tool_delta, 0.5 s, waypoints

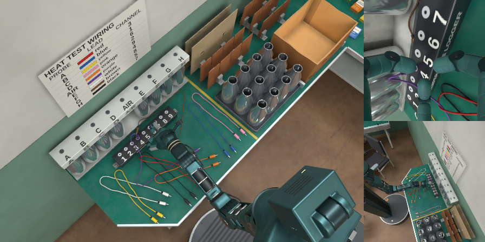R -119 1432 535, -56 70 44, 27 65 -71, 26, tips 0 -21 136, 18 11 137, -18 11 137. Base. Camera 1505, 1 92 39, 100 -1 0

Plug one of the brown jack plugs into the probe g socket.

R531526488454513546501t500500500i500500500m500500500 B500500500
